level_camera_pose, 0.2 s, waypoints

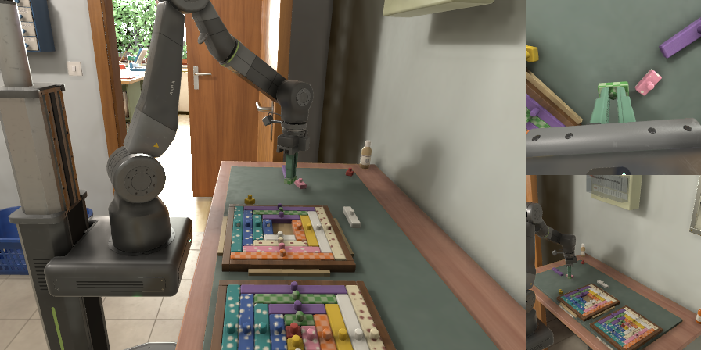R 94 348 925, 1 100 1, 49 -1 87, 10. Base. Camera 427, 1 36 93, 100 -4 0
R524587481501600501549499587010 B500500500

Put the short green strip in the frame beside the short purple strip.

R521584476502600501559497581009
